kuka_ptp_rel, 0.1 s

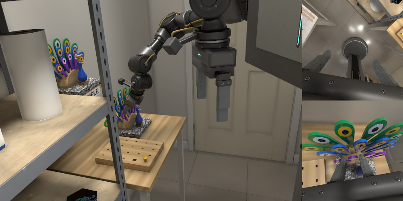R joints 68 57 -105 87 -50 -50 -44, 534 -573 149, 37 -54 -76, -43 -82 37, 34. L joints 120 21 -100 138 -70 19 -153, 362 138 440, 0 0 -100, 0 -100 0, 110. Torso joints 905. Base. Camera 540 623 663, -10 -92 -38, -99 14 -8

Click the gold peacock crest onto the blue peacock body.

R: PTP_REL {A1 0.26, A2 2.71, A3 -0.62, A4 5.88, A5 3.49, A6 -1.64, A7 -2.83}
L: PTP_REL {A1 0.03, A2 -0.16, A3 0.04, A4 -0.05, A5 0.01, A6 0.05, A7 0.12}
